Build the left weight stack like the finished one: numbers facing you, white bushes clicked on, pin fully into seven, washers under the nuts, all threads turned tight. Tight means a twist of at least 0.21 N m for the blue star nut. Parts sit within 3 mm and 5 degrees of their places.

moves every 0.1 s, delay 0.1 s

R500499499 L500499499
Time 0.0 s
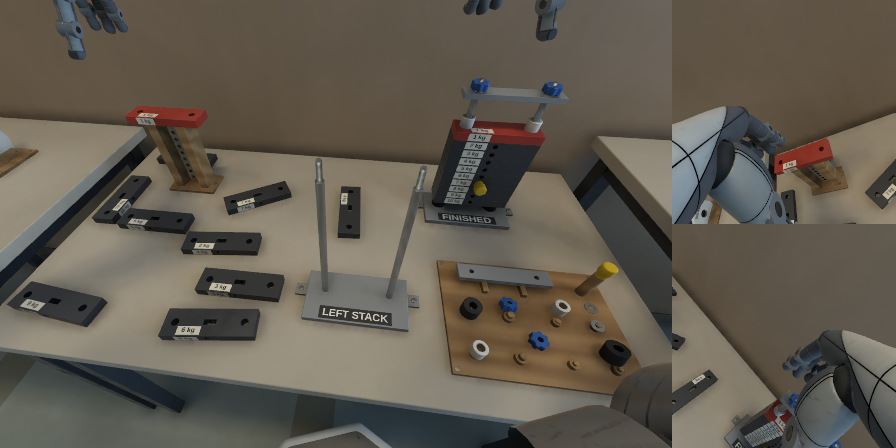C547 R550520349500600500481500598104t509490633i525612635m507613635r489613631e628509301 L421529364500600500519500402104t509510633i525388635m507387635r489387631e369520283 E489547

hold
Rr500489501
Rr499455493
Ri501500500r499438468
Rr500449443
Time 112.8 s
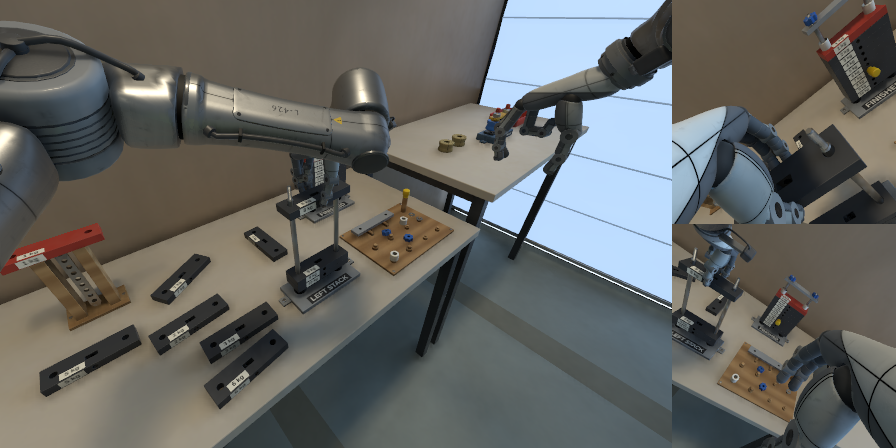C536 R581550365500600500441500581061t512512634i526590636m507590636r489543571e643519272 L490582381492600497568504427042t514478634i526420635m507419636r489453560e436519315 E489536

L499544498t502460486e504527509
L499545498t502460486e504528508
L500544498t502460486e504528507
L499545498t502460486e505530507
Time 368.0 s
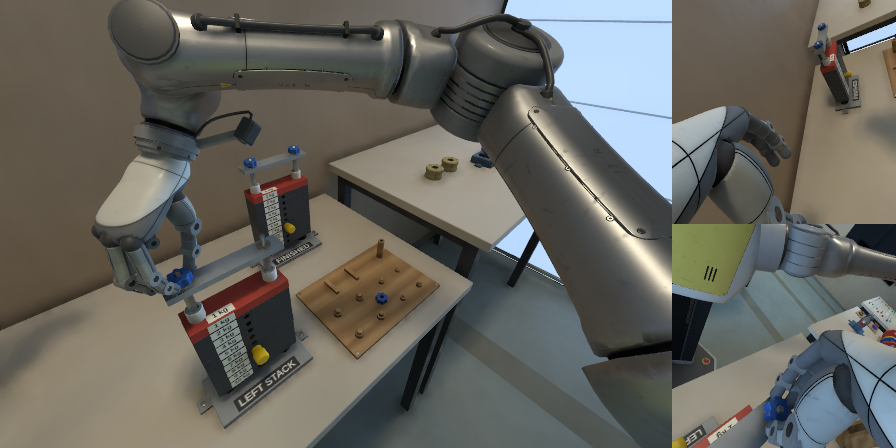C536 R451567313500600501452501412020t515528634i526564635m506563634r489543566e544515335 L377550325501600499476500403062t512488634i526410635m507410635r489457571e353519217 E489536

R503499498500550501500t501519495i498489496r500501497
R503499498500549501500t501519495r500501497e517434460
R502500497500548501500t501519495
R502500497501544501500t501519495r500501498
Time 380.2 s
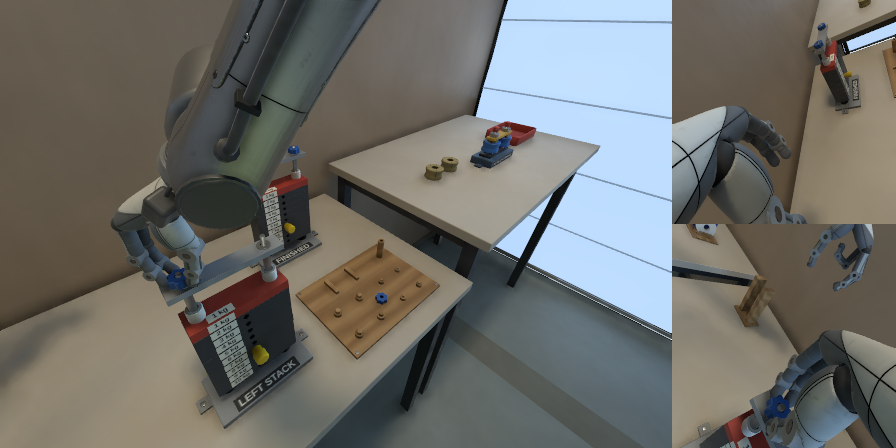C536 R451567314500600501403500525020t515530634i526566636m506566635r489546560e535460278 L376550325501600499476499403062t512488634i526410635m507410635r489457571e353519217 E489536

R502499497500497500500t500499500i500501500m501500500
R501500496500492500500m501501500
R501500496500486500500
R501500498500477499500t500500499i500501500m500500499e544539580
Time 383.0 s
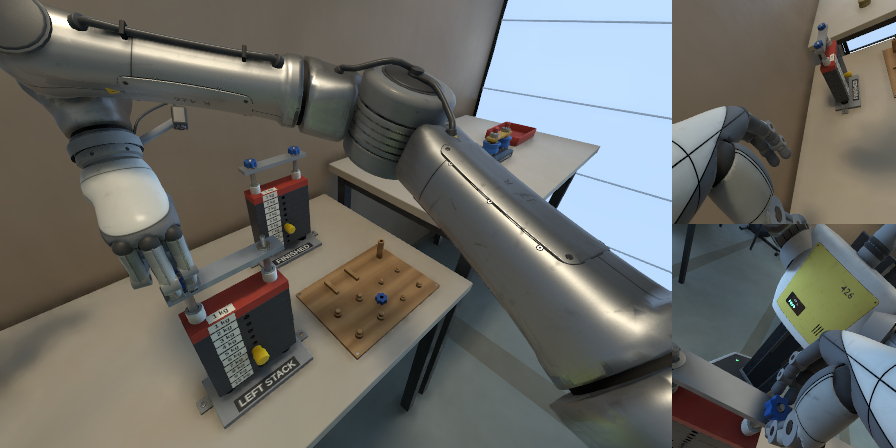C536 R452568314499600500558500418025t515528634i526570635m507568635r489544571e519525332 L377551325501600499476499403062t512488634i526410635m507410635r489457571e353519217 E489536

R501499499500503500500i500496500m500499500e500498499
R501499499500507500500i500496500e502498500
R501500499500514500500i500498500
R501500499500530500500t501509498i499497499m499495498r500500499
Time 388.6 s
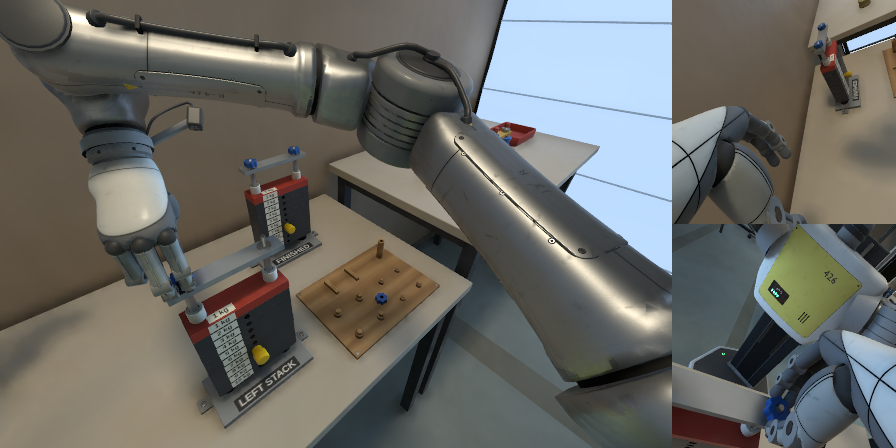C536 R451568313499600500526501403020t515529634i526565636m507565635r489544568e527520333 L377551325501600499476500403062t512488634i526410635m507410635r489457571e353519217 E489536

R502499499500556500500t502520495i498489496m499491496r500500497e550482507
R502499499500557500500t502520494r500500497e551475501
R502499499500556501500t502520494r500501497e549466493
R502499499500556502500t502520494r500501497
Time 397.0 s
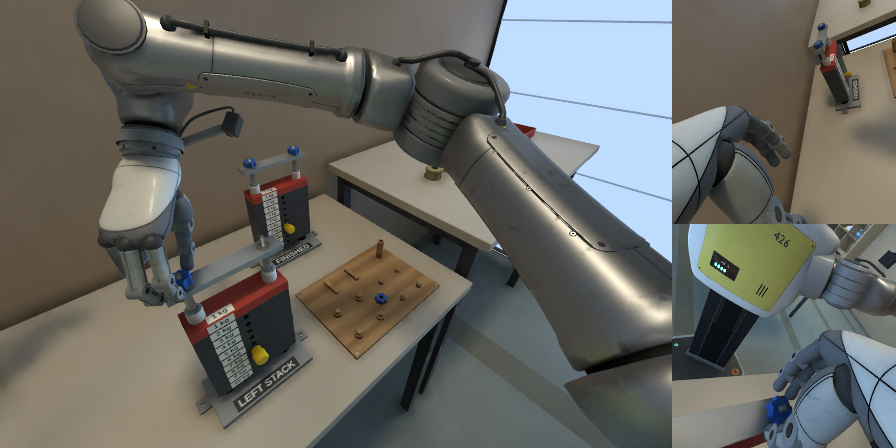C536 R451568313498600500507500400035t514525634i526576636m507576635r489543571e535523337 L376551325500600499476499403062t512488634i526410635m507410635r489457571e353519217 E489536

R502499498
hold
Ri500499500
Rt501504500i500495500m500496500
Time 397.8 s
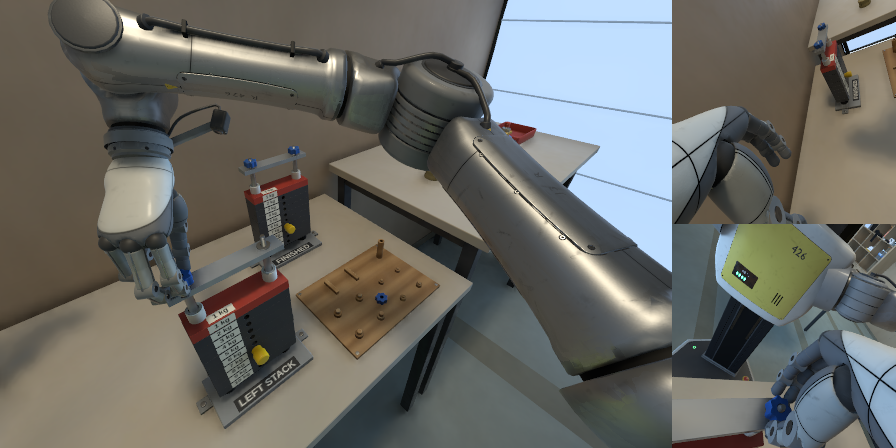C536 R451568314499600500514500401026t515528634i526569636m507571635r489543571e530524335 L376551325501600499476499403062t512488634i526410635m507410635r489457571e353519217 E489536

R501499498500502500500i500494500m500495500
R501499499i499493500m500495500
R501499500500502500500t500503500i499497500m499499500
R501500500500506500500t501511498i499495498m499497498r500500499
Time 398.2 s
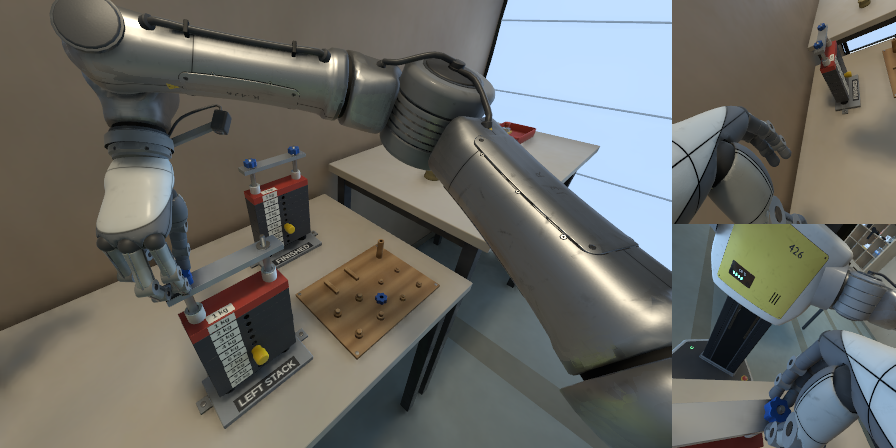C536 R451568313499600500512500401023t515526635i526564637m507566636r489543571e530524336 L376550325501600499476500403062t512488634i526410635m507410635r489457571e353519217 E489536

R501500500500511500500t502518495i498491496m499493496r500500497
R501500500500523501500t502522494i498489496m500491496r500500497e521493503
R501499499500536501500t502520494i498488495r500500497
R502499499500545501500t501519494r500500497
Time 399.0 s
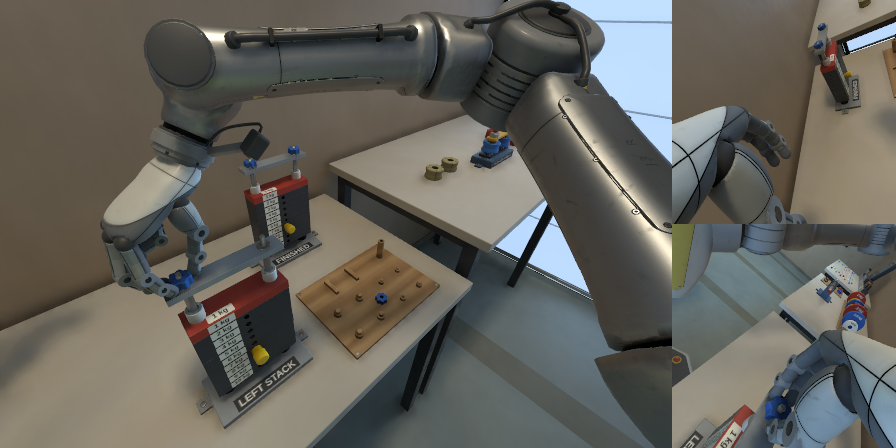C536 R451568313501600501428501431020t515529634i527564635m507566635r489544565e552512335 L376550325501600499476499403062t512488634i526410635m507410635r489457571e353519217 E489536

R502499498501547501500t501519495r500501497e509428454
R502499498500534501500t501519495i497488496r500501498
R503498498500516501500t501519495
Rt501520494r500502499
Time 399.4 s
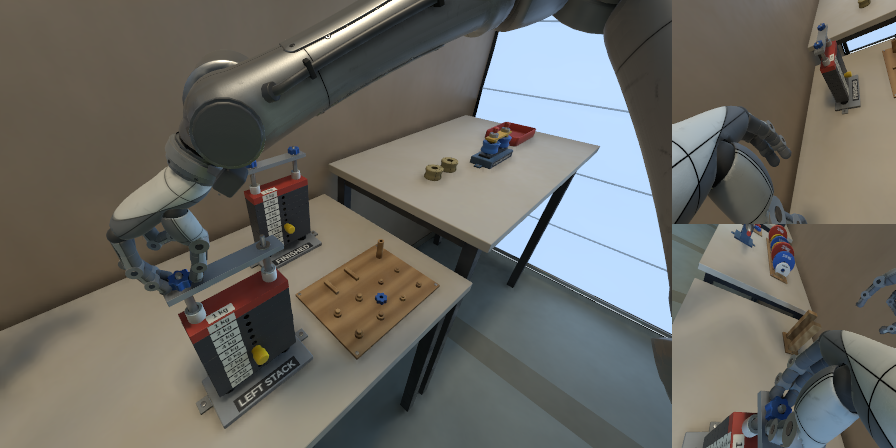C536 R451568314500600500402500480020t515529634i526564636m507566635r489545561e557486319 L376551325501600499476500403062t512488634i526410635m507410635r489457571e353519217 E489536

R503499498t501520494
Rt501517495i498489496
Rt500508498i499495498m500496498r500499500
R502499498500498500500t500499500i499500500m500499500
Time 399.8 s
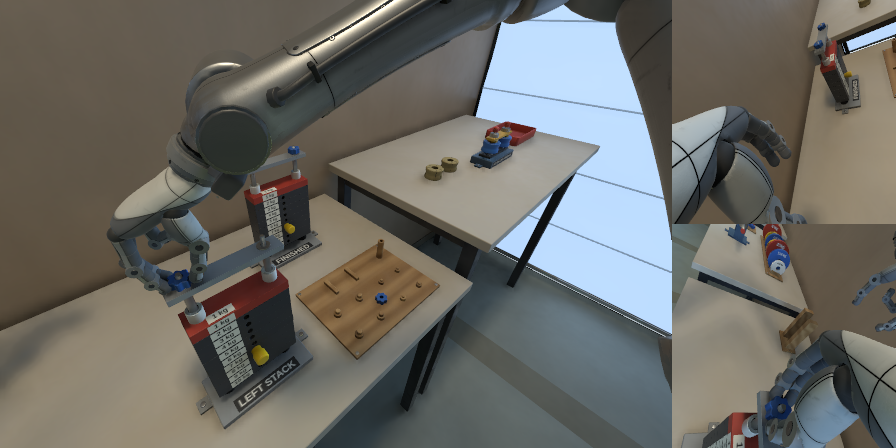C536 R451568314500600501402500480020t515529634i526565636m507566635r489547560e557485318 L376551325501600499476499403062t512488634i526410635m507410635r489457571e353519217 E489536

R502499498500493500500i500501500m500501500
R503499498500487500500t500499500
R502499499501475499500i500501500e499544531
R502500499501462499500t500498500i500502500m500501500
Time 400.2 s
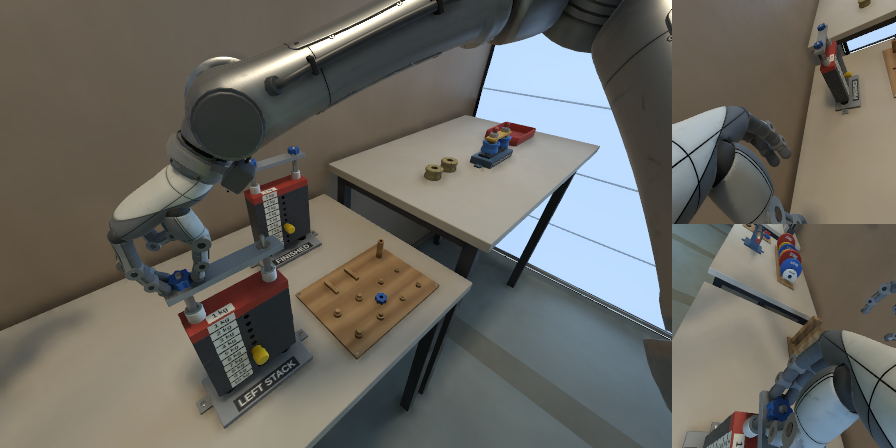C536 R451568314500600501406500467024t515528634i526567636m507569636r489546560e558491323 L376550325501600499476500403062t512488634i526410635m507410635r489457571e353519217 E489536

R501500499500453500500t499495500i499506499m500506499r500499502e477562534
R502499499499451500500t499495500i500509499m500508499r500499506
R501499498499450500500t500498500i500507500r500499506e458542514
R501500498500450499500t500501500m500502500r500499506
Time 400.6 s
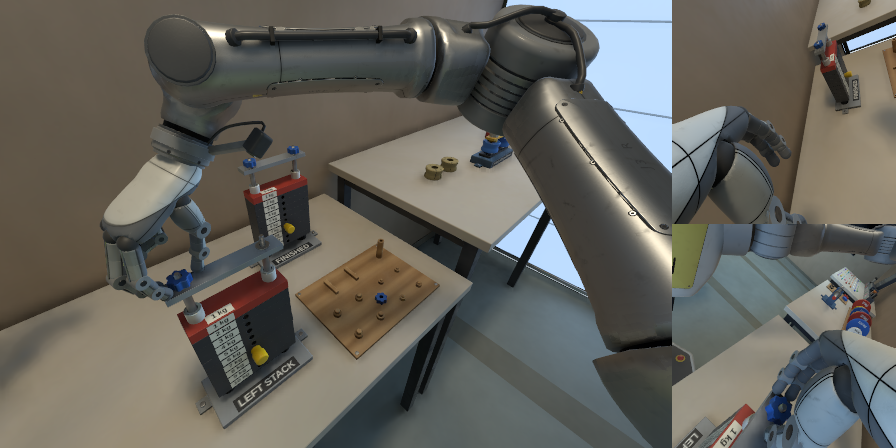C536 R451568313498600501453500412037t514523634i526575635m507576635r489544566e547517337 L376550325500600499476499403062t512488634i526410635m507410635r489457571e353519217 E489536

R501499499500450499500t500502500r500499505e448523499
R501499499500452499500
R501500499500465499500r500500502
R501500499501484499500t500501500
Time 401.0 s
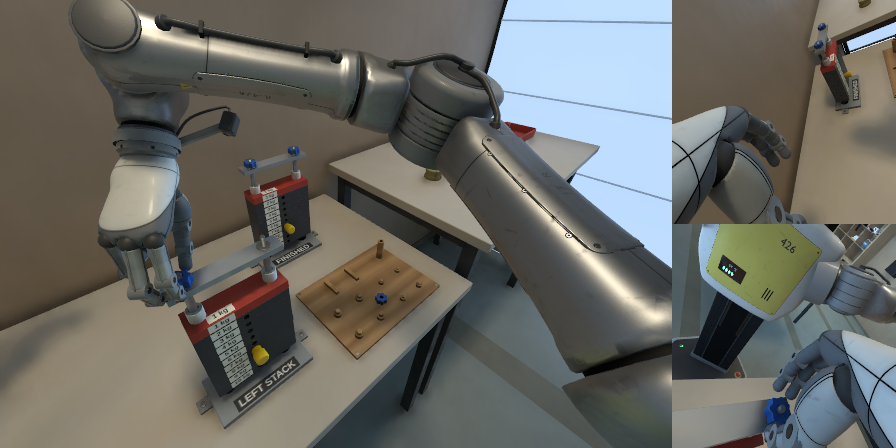C536 R452568313498600499516499401035t514525634i526576636m507576635r489543571e530526336 L376551325501600499476500403062t512488634i526410635m507410635r489457571e353519217 E489536

hold
R502499499501500499500
hold
Ri499498499
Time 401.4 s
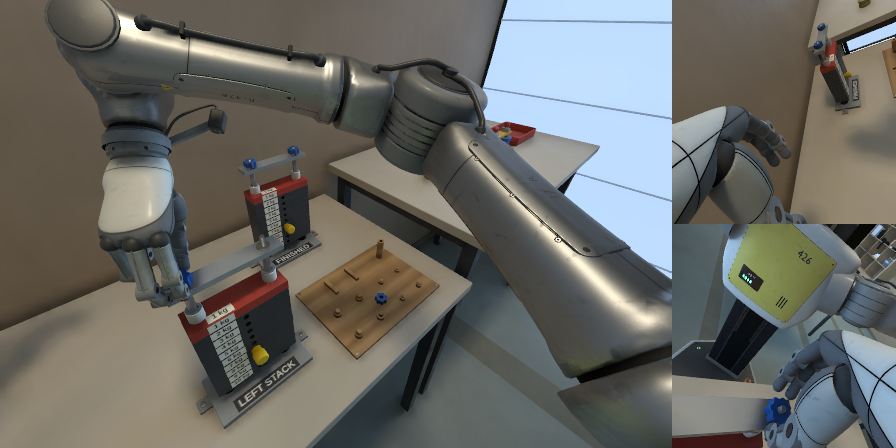C536 R452568313499600500519500402034t514526634i526576636m507576635r489544571e529525336 L377550325500600499476499403062t512488634i526410635m507410635r489457571e353519217 E489536

Rt500503501i499495500m500497501
R501499499500501500500t501504500i500495500m500496500
Rt501505500i500496500m500495500
R502499499500502500500t500501500i500495500m500495500
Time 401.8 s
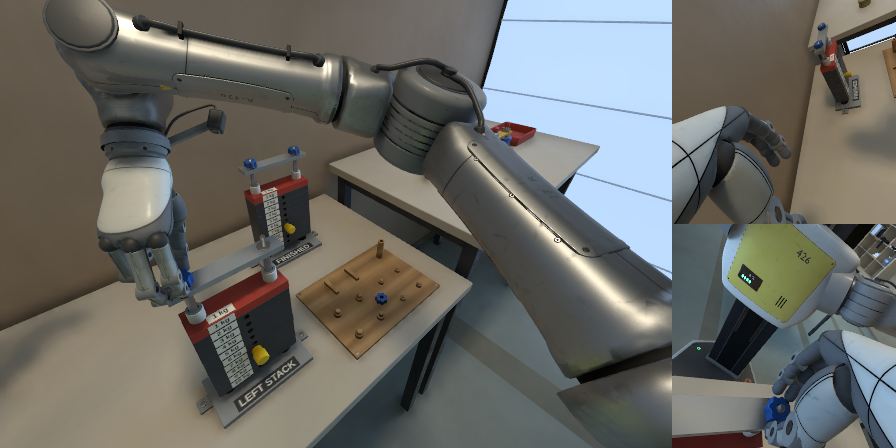C536 R451568313499600500518500402028t515528634i526571635m507573635r489544571e529525335 L376551325501600499476499403062t512488634i526410635m507410635r489457571e353519217 E489536

Ri500495500m500495500
Ri500495500m500495500
R501500498500502501500i500495500m500495500
R501500499500503501500t501504499i500499499m500499499e501496499
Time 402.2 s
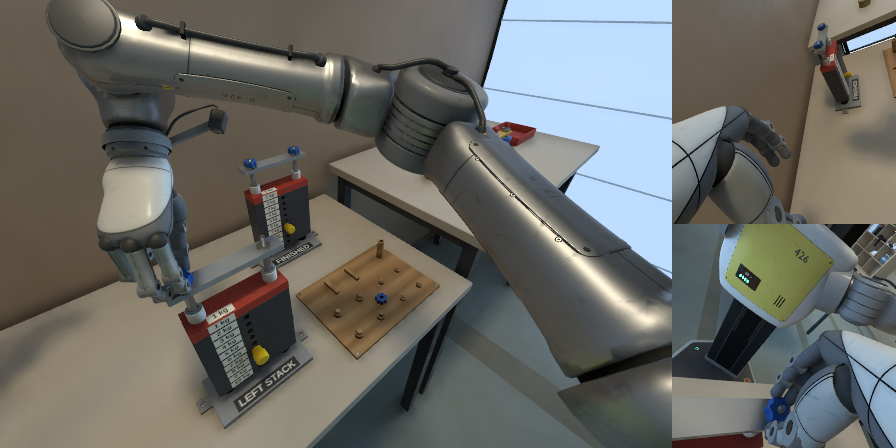C536 R451568313499600500517500401024t515527635i526566636m507567636r489544571e529525336 L377551325501600499476500403062t512488634i526410635m507410635r489457571e353519217 E489536

R502499500500506500500t502518495i499494497m499495497r500500499e504496500
R501499500500511500500t503530490i498488495m499489494r500500497
R501499499500521500500t504535486i497484494m499485493
R502499498501533500500t504534487i497483494r500500497e530490504
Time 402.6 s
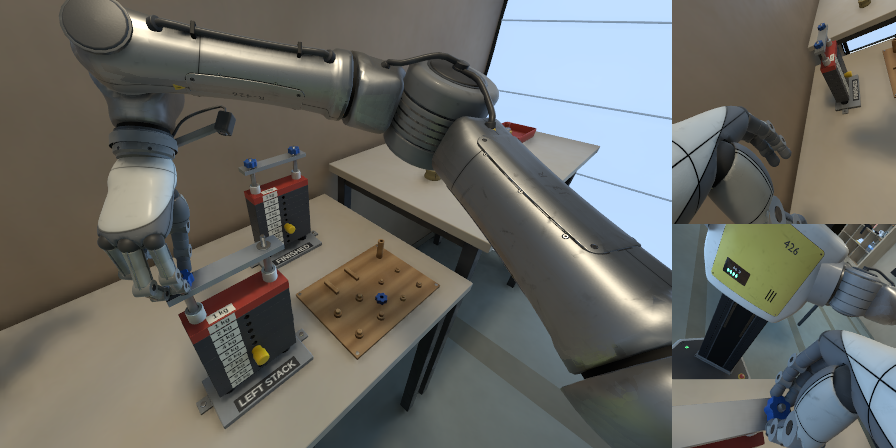C536 R451568313499600500499500400019t515530634i526565635m507566634r489544568e534524336 L377551325501600499476499403062t512488634i526410635m507410635r489457571e353519217 E489536

R502499498500541500500t503533487r500500497
R502498498500543501500t503533487r500500497e539479499
R501498498500543501500t503533487i496485494r500500497
R501499498500542501500t503533487r500501497e533467489
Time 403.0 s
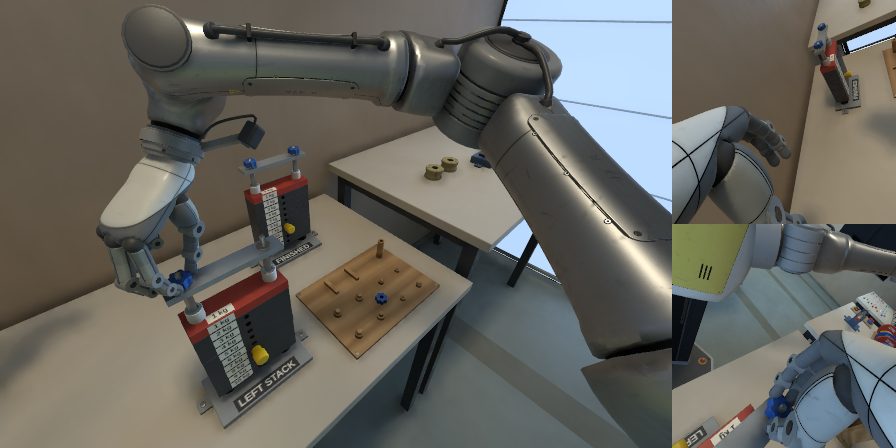C536 R451568313500600501450501414019t515530634i527564635m507566634r489544565e546518337 L376550325501600499476499403062t512488634i526410635m507410635r489457571e353519217 E489536

R501498499500531501500t503534487r500501497
R501498499500515501500t503534487
Rt503533487i497487495m499483493r500501498
Rt503533487
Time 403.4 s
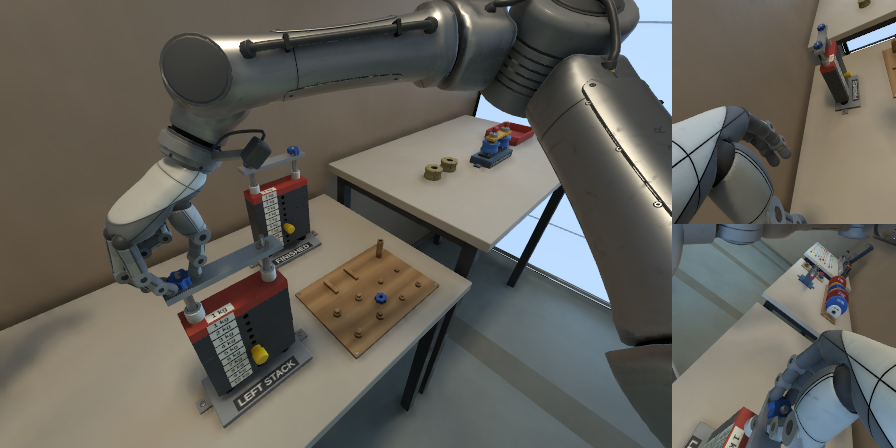C536 R451568313500600500423500436018t515531634i526563634m507567635r489545562e555507334 L376550325501600499476500403062t512488634i526410635m507410635r489457571e353519217 E489536

Rt503533487r499501499
R500499500501511500500t503533487m498483492r499501499
R500499500501525500500t503533487
R500499500501534500500t503533487e507450470
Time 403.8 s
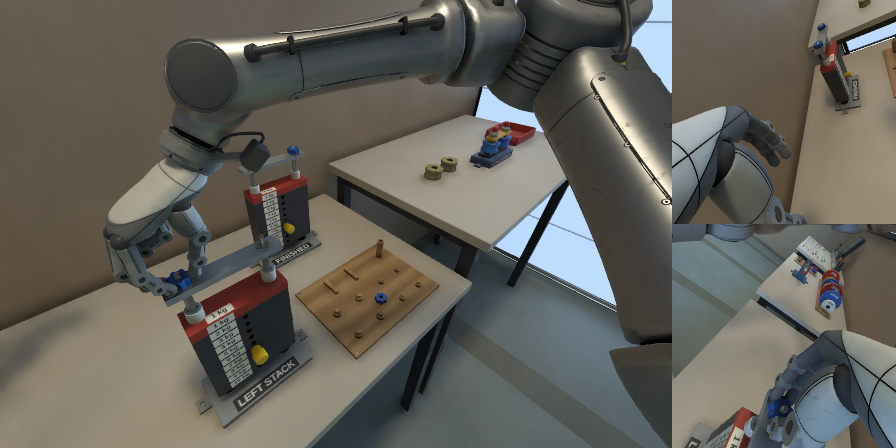C536 R451568313500600501417501444018t515531634i526563635m507568635r489546560e556506332 L376550325501600499476499403062t512488634i526410635m507410635r489457571e353519217 E489536

R500499500500537500500t503533487i497488495
R500498502501527501500t503532488m500482492
R500498503501513501500t502531487i498492496m500481491
Rt502531488i498494498
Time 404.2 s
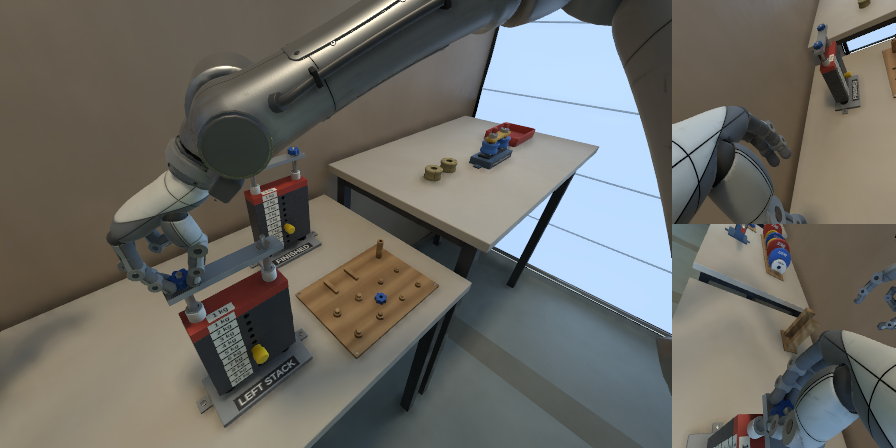C536 R451568313500600501402500482015t516533634i525558633m507569635r488546560e557486320 L376550326501600500476500403062t512488634i526410635m507410635r489457571e353520218 E489536

Rt502531488
Rt502528490m497482492
Rt500513497i499497499m498491497
Rt500499500i500499499m501499500
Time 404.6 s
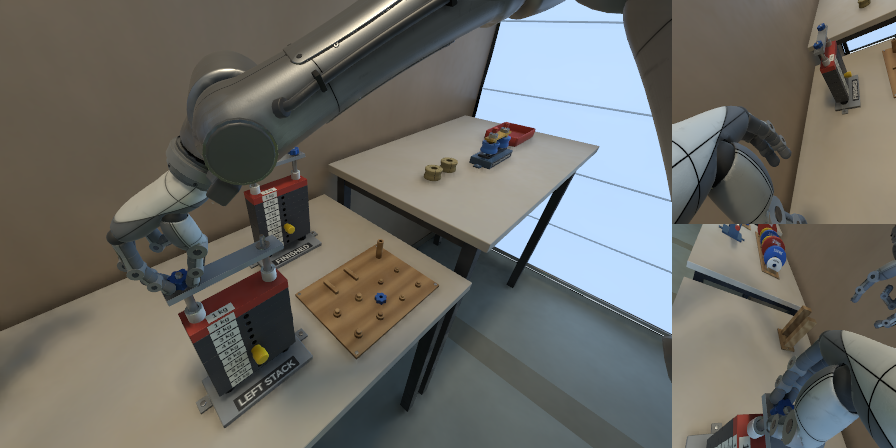C536 R451568313500600500401500484015t516533634i525559634m507569635r488546560e557484318 L376551326501600499476500403062t512488634i526410635m507410635r489457571e353519218 E489536

Ri500500499m501500500
Rt500500499i500501499
Rt500500499m500500499
Rt500499500i500501500m500501500
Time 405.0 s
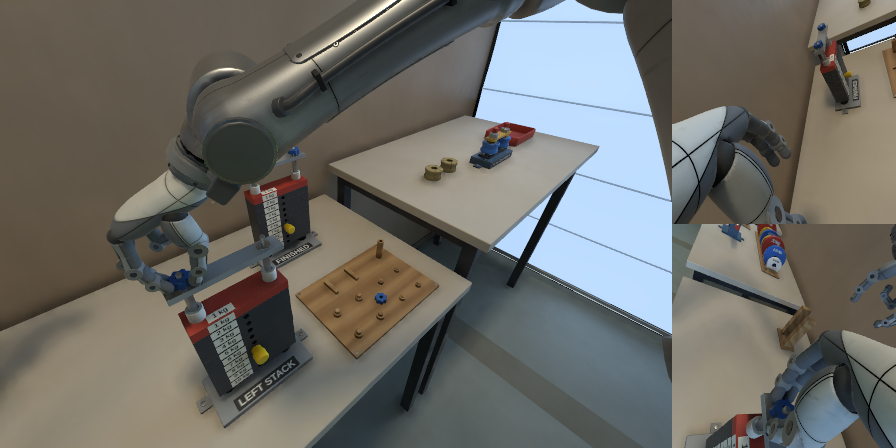C536 R451568313500600500401500484020t515530634i526562634m508571636r488546560e557484318 L376551326501600499476500403062t512488634i526410635m507410635r489457571e353519218 E489536

Rt499496500i500506500m500505499r500499502
Rt499492500i500514501m499508500r500499505
Rt499491500i500518501m499508500r501497507
Rt499496500i499513501m499504500r501498507
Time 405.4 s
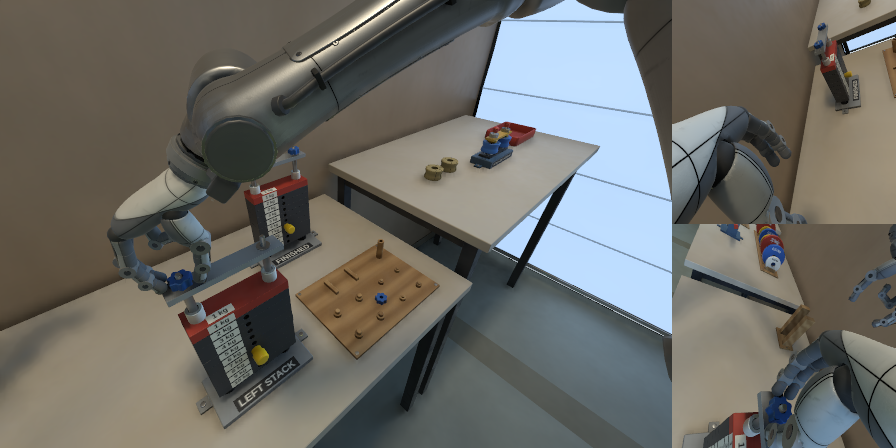C536 R451568314500600501401500484036t514524634i526573635m508577635r489545564e557484317 L376551326501600499476499403062t512488634i526410635m507410635r489457571e353519217 E489536

Ri499503500r500499506
hold
Ri500498500r500500502
hold
R501494499
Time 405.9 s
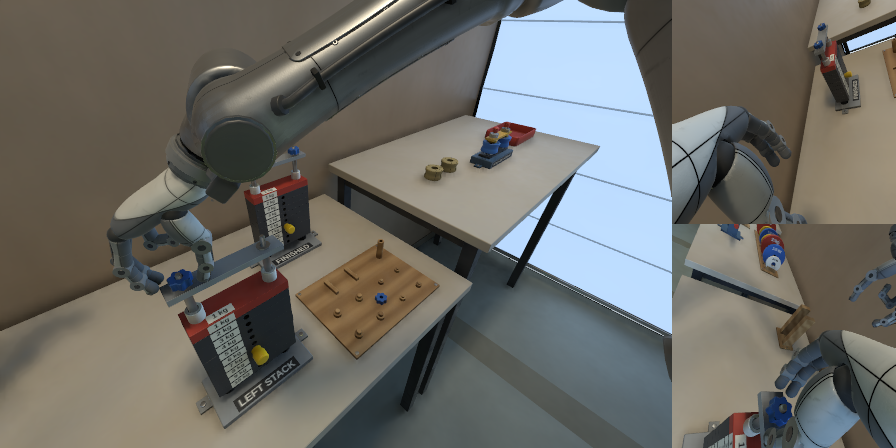C536 R451568314500600501401500484042t514521634i525580635m507580635r489543571e557483317 L376551325501600499476500403062t512488634i526410635m507410635r489457571e353519217 E489536

R501487499e503501500
R506483500e509501500
R514484502500499500500e516503502
R526487505
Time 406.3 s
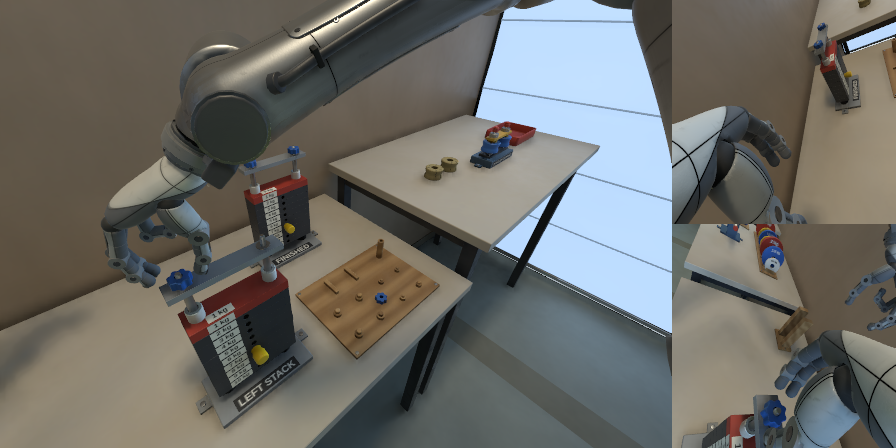C536 R452564314500600501401500484042t514521634i525580635m507580635r489543571e559483316 L376550325501600499476499403062t512488634i526410635m507410635r489457571e353519217 E489536

R538491508500498500500
R548494510500498500500e547515504
R552495512500497500500e550517501
R553498513500497499500e550520499
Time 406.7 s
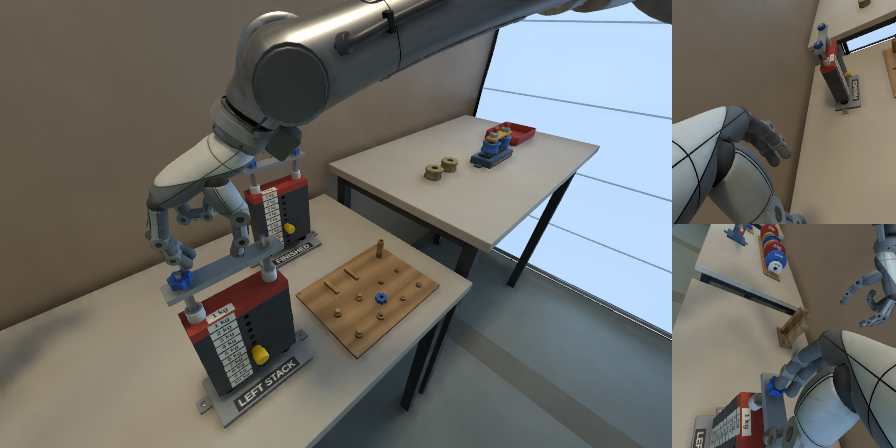C536 R465560317499600501402500482042t514521634i525580635m507580635r489543571e575487317 L376551325501600499476500403062t512488634i526410635m507410635r489457571e353519217 E489536

R552502515500496499500e547523499
R549511518499496499500e541525500
R545519522499496499500e535527501
R540527524500496499500e528528503
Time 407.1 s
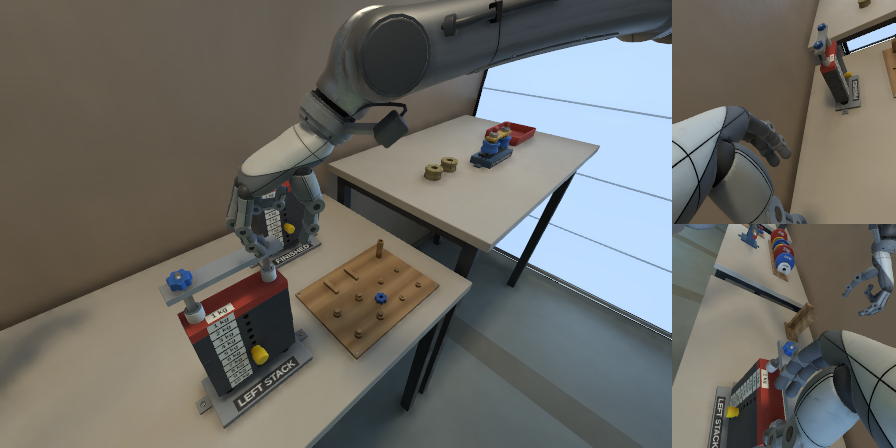C536 R488562325499600501403500476042t514521634i525580635m507580635r489543571e599498316 L376550325501600499476500403062t512488634i526410635m507410635r489457571e353520217 E489536

R536531526500496499500e523528505
R532534526500496499500e518527506
R530537526500495500500e515527506
R527539526500495500500
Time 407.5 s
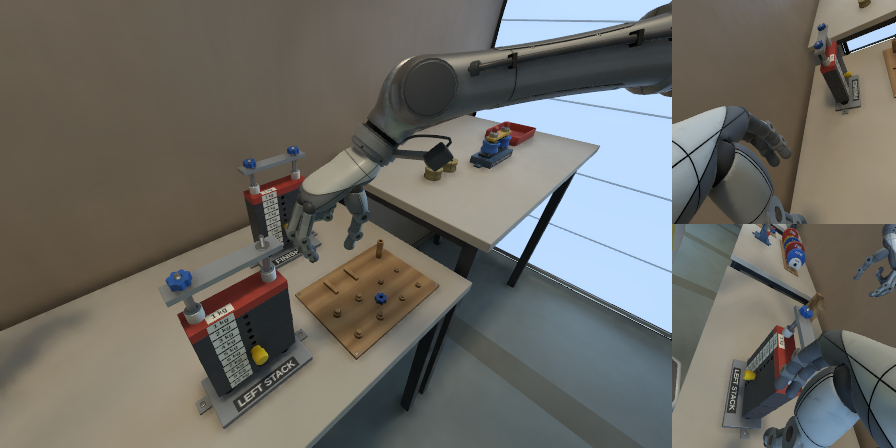C536 R501574334500600501404500471042t514521634i525580635m507580635r489543571e606507317 L376551325501600499476500403062t512488634i526410635m507410635r489457571e353519217 E489536

R525539526500496499500
R523540526501496499500
R521541526501496500500e502525510
R520541526501496500500e499523510
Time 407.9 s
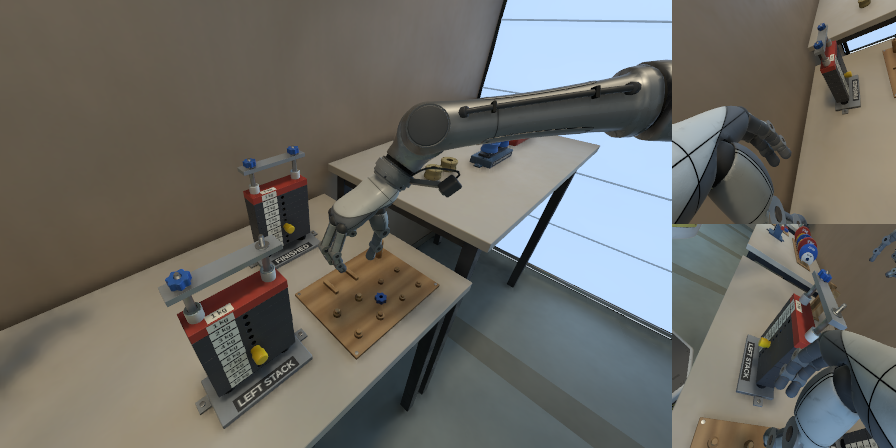C536 R511590345500600500406500465042t514521634i525580635m507580635r489543571e610518320 L376550325501600499476500403062t512488634i526410635m507410635r489457571e353519217 E489536

R519541526501496500500
R518543525500497500500
R518543525500497500500
R517541524e493526511
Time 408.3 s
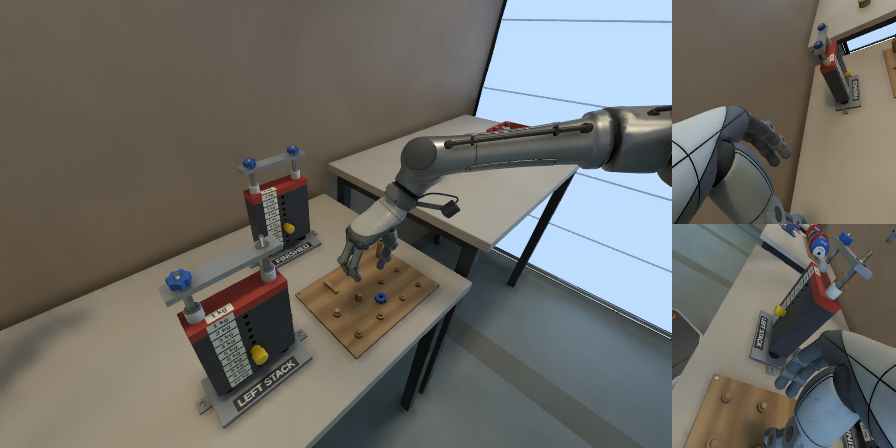C536 R519608357499600500409500460042t514521634i525580635m507580635r489543571e610529325 L376550325501600499476500403062t512488634i526410635m507410635r489457571e353519217 E489536

R514537522501498499500e491524511
R511529518e491518509
R508521513501499500500
R505511506
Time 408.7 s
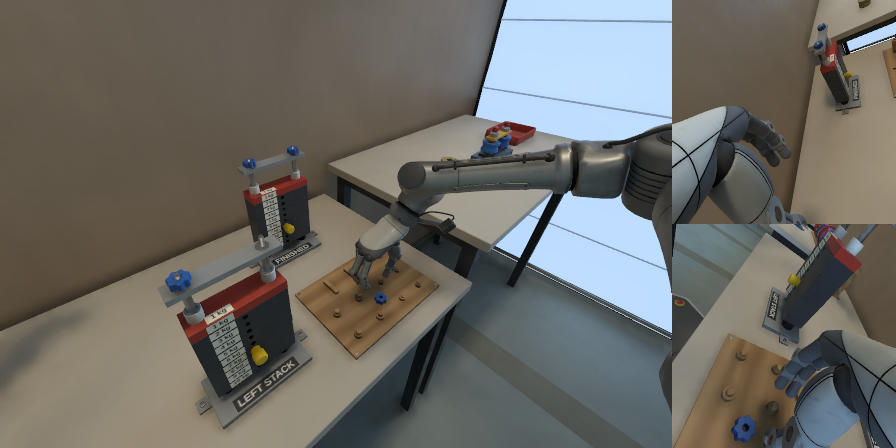C536 R525624366500600500410500457042t514521634i525580635m507580635r489543571e607539328 L376550325500600499476500403062t512488634i526410635m507410635r489457571e353519217 E489536

R502503502
hold
R501499499
hold
R503503496t501503500i500497500m499497500
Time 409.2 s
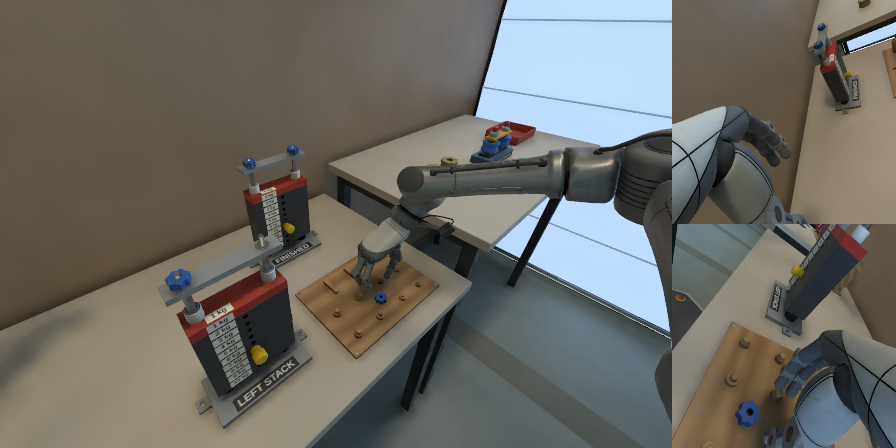C536 R526627368500600501410500456042t514521634i525580635m507580635r489543571e607541329 L376550325500600499476500403062t512488634i526410635m507410635r489457571e353519217 E489536

R505508492t500504500i500499500m499498500
R507514490t500499500i500501500m499500500
R507519491499499500500t500501500i500499500m500499500
R505519494t500505499i500497500m500497499r500500499
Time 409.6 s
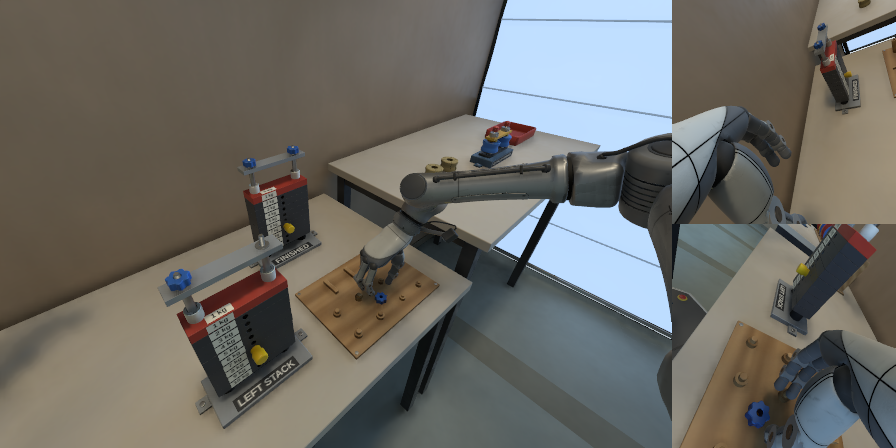C536 R528630366500600501410500457038t514524634i525579635m506578635r489543571e608542328 L376550325501600499476499403062t512488634i526410635m507410635r489457571e353519217 E489536

R502517496t500499500i500501500m501500500r500501500
R501510498t500499500i500501500m500501500r500500501
Rt500506500i500497500m500497500r500500499
Rt500501500i500498500m500499500r500499500
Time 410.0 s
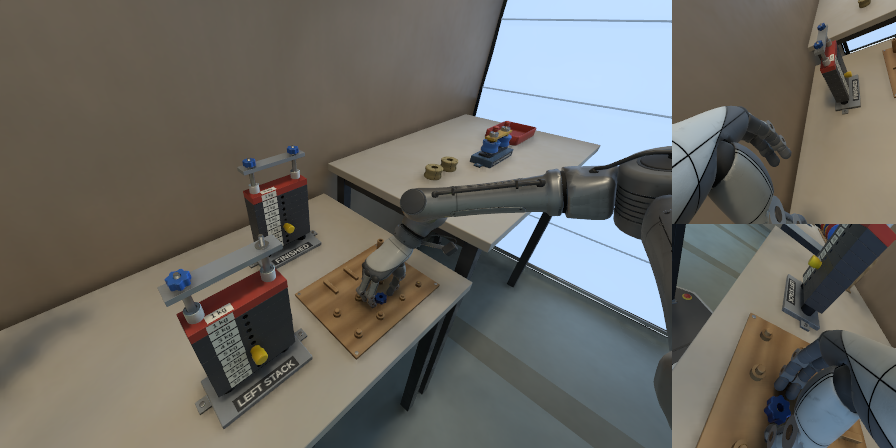C536 R529637364500600500410500456038t514524634i525578635m507577635r489544571e608547328 L376550325501600499476499403062t512488634i526410635m507410635r489457571e353519217 E489536

Rt500504500i500498500m500498500
Rt501510498i500495499m500496499r500501497
Rt501510498r500500497
R500500500t499496501i500501501m500502501r500500499
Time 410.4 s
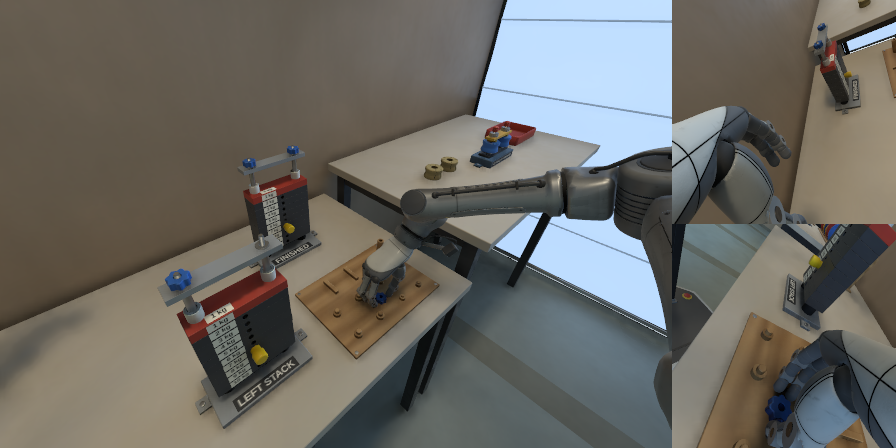C536 R529637364500600500410500456028t515530633i525574635m507574635r489543570e608547328 L376550325501600499476499403062t512488634i526410635m507410635r489457571e353519217 E489536

Rt498490502i500505501m500505501r500500503
Rt498489502
Rt499492501i500504500m500502500
Rt499494500i500501500
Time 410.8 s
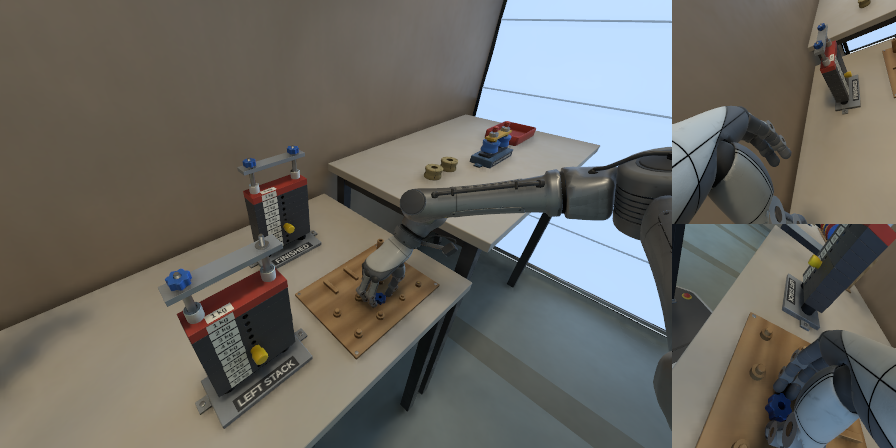C536 R529637364500600500410500456034t515527634i525577635m507577635r489544571e608547329 L376550325501600499476500403062t512488634i526410635m507410635r489457571e353519217 E489536

Rt499495500i500499500
R501499499
hold
Rt500500501
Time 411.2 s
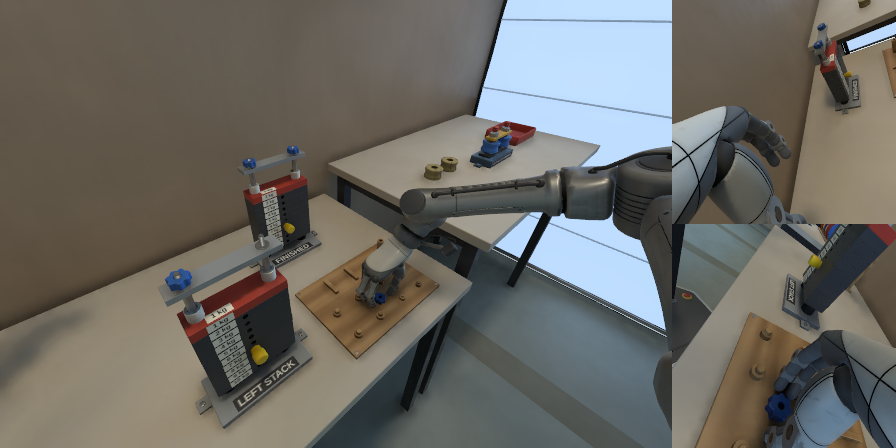C536 R529637364500600500410500456039t514522634i525577635m507577635r489544571e608547329 L376550325501600499476499403062t512488634i526410635m507410635r489457571e353519217 E489536

Rt501503500
Rt501504500
Rt501505499i500498500m500498500
Rt501506500i500495500m500495500
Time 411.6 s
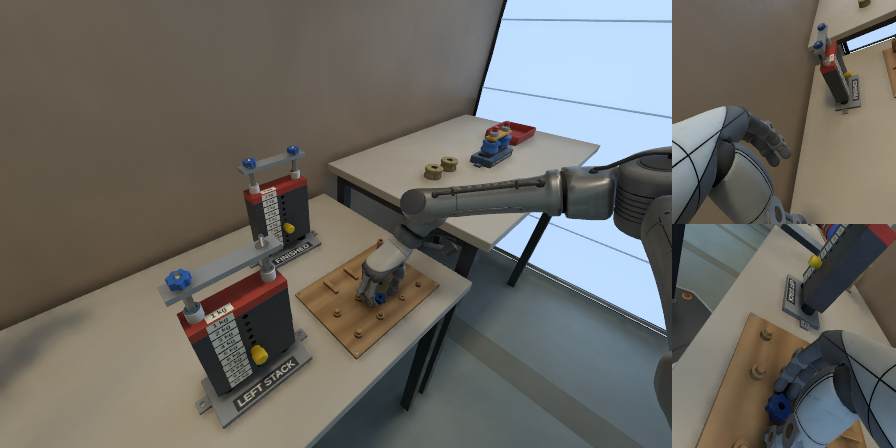C536 R529637364500600500410500456037t514524635i525576635m507577635r489544571e608547328 L376550325501600499476499403062t512488634i526410635m507410635r489457571e353519217 E489536

Rt501505500i500495500
Rt501504500i500495500m500495500
Rt501505500i500495500m500495500
Rt501505500i500495500m500495500
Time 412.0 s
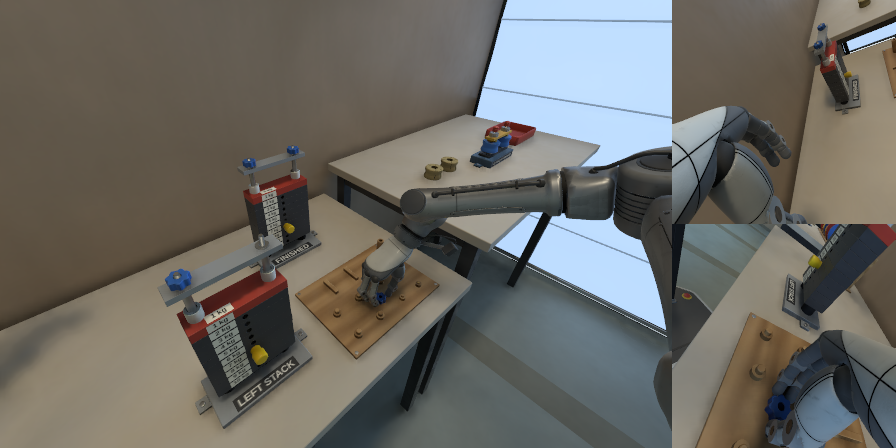C536 R529637364500600500410500456025t515529634i525570636m507571635r489544571e608547328 L376550325501600499476499403062t512488634i526410635m507410635r489457571e353519217 E489536

Rt500499500i500497500m500495500
Rt500506498i500498499m500498499
Rt501514496i499495498m500496497r500500497
Rt502522493i499492497m500493496
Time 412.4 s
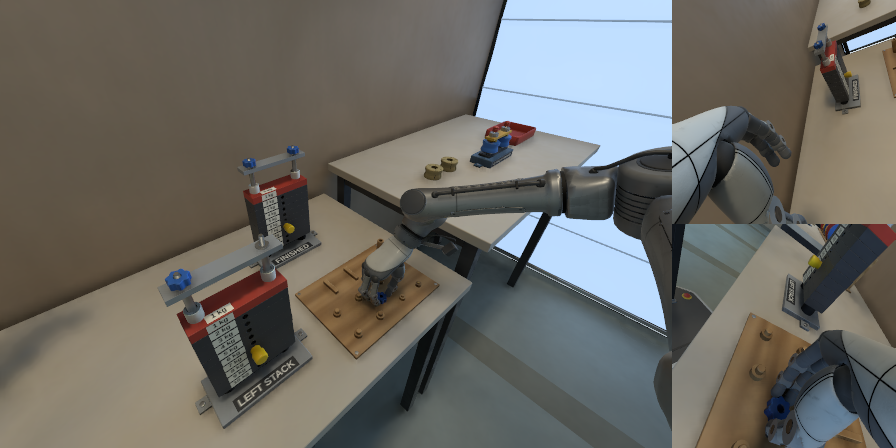C536 R529637364500600500410500456021t515531634i526568635m507569635r489544571e608547328 L376550325501600499476499403062t512488634i526410635m507410635r489457571e353519217 E489536

R500498500t502520494i499491497m500492496r500500497
R500491499t502519494i498490497m499491497r500500497
R500482498500499500500t501519495i498490497r500500497
R496473496500494500500t501519494r500500497
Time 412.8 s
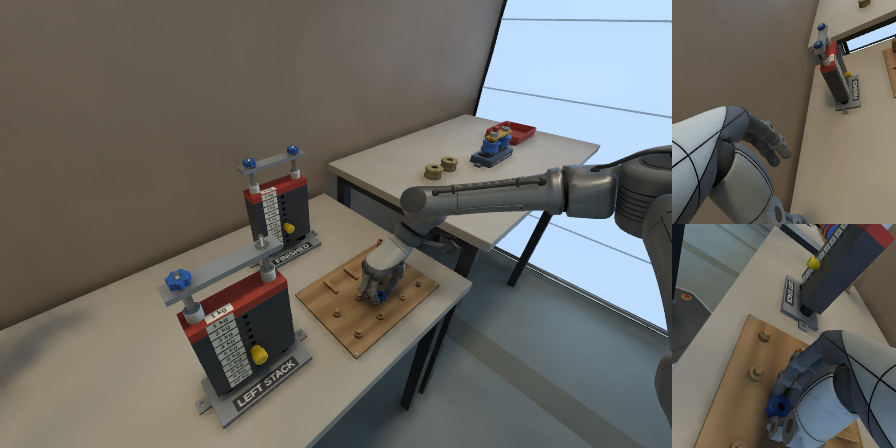C536 R528635364500600500410500456020t516532634i526568635m506569635r489544567e608546328 L376550325501600499476499403062t512488634i526410635m507410635r489457571e353519217 E489536

R491468494500489500500t501519494r500501497
R487464492500484500500t501519494r500501497e486486507
R487463492500482500500t501519494r500501497e484487508
R487464492500481500500t501519494e482489509
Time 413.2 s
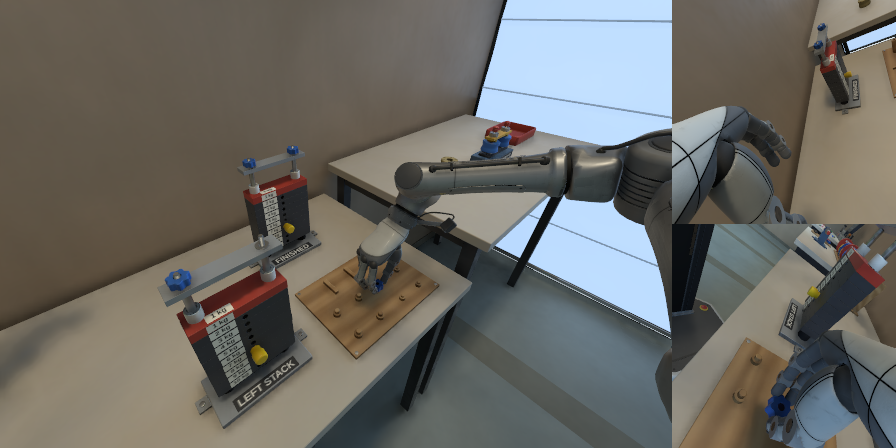C536 R524620362500600500422500438020t516532634i526568635m506569635r489545562e605540329 L376550325500600499476499403062t512488634i526410635m507410635r489457571e353519217 E489536

R488467492499480500500t501519494r500501498e480490509
R489469493499480500500t501519494
R490470493500480500500t501519494r500501499
R490472494500480500500t501519494
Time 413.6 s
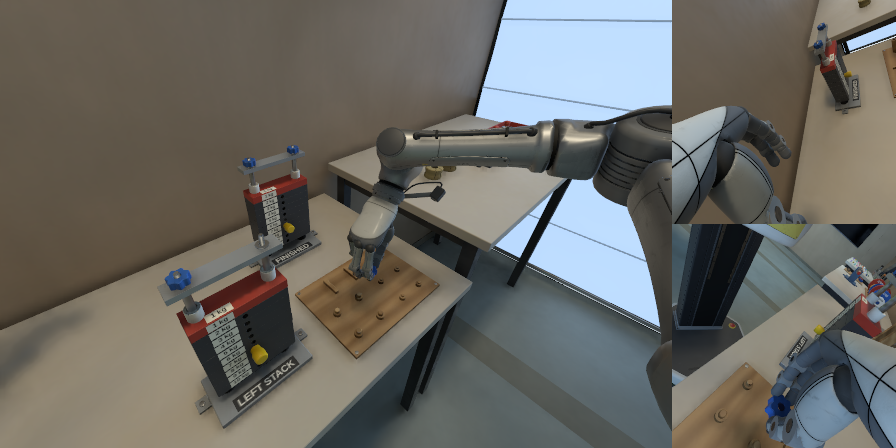C536 R519606359499600500442500418020t516532634i526568635m506569635r489546560e598535332 L376550325500600499476499403062t512488634i526410635m507410635r489457571e353519217 E489536

R491473493500480499500t501519494
R490474494500480499500t501519494e476490508
R491474494500481500500t501519494e477489507
R491474493499481500500t501518494e476491507
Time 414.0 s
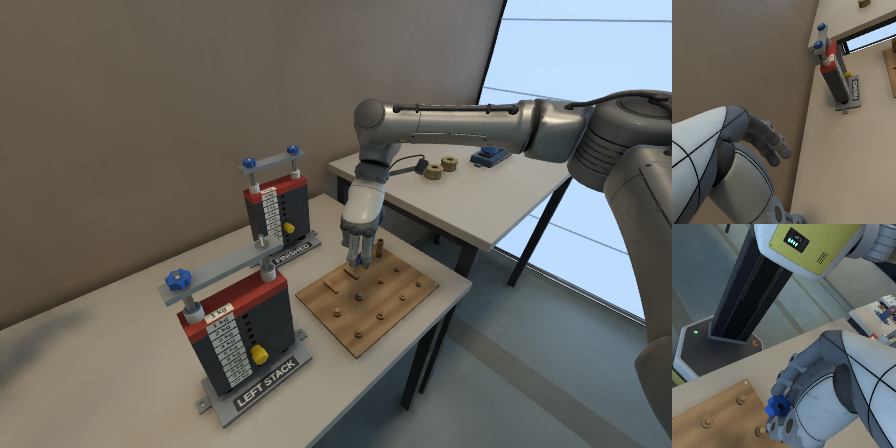C536 R515596356500600500468500405020t516532634i526568635m506569635r489546560e590531335 L376550325501600499476499403062t512488634i526410635m507410635r489457571e353519217 E489536

R491476493500480500500t501518494e476494507
R490476493500480500500t501518494e475492506
R489476493500481500500t500518494
R488477492500481499500t500518495
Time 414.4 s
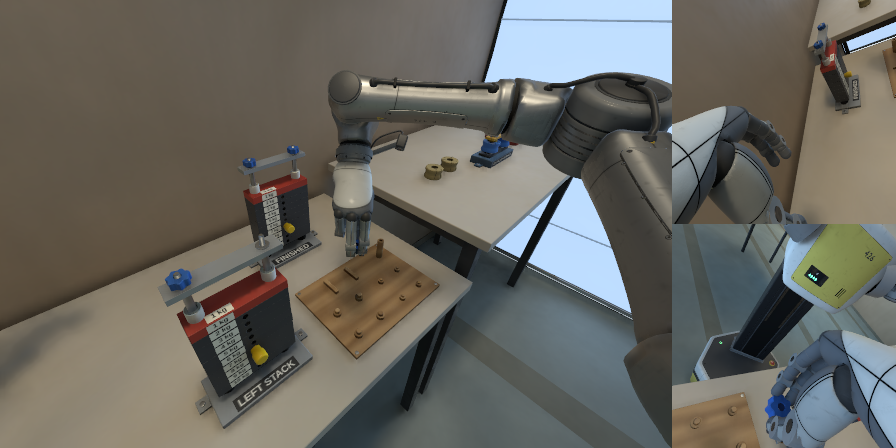C536 R510586354499600500496500400020t516532634i526568635m506569635r489546560e581527337 L376550325500600499476499403062t512488634i526410635m507410635r489457571e353519217 E489536

R488478492500480499500t500518495
R488478492500480500500t500518495
R487479491500480500500t500519494e474490502
R485479490500481500500t500519494
